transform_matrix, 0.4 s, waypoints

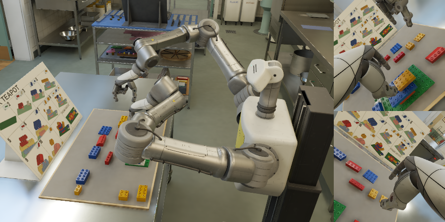R 649 -202 1006, 0 0 -100, 99 11 0, 40, tips 12 12 134, 16 89 135, 7 47 81, -11 43 72. L 538 -71 964, 0 0 -100, -99 14 0, 32, tips 13 -17 134, 16 -84 135, 7 -46 75, -11 -43 67. Base. Camera 242 1046 1702, 14 -85 -50, -98 -18 3
right matrix: -0.114 0.994 -0.001 0.649 0.994 0.114 0.004 -0.202 0.004 -0.001 -1.000 1.006; gripper: 0.040; thumb: 0.012 0.012 0.134; index: 0.016 0.089 0.135; middle: 0.007 0.047 0.081; ring: -0.011 0.043 0.072
left matrix: -0.139 -0.990 0.002 0.538 -0.990 0.139 -0.003 -0.071 0.002 -0.002 -1.000 0.964; gripper: 0.032; thumb: 0.013 -0.017 0.134; index: 0.016 -0.084 0.135; middle: 0.007 -0.046 0.075; ring: -0.011 -0.043 0.067
base: 0.000 0.000 0.000

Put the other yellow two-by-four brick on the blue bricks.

right matrix: -0.114 0.994 -0.002 0.640 0.994 0.114 0.003 -0.181 0.003 -0.002 -1.000 1.007; thumb: 0.012 0.013 0.134
left matrix: -0.554 -0.832 -0.001 0.569 -0.832 0.554 -0.007 -0.006 0.006 -0.003 -1.000 1.004; gripper: 0.045; thumb: 0.012 -0.009 0.134; index: 0.016 -0.092 0.135; middle: 0.007 -0.047 0.080; ring: -0.011 -0.043 0.070
